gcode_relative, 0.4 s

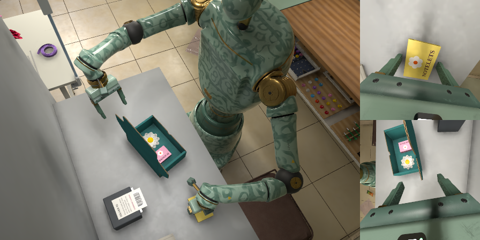R 586 -57 217, -10 43 -90, 98 19 -2, 86. L 449 409 15, -1 1 -100, -99 12 1, 89. Base. Camera 688 478 1117, -30 -36 -88, -85 51 8

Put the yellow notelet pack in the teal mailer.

T2 G91 G1 X0.8 Y-0.1 Z-1.1 A0.0 B0.0 C0.0 S84.7
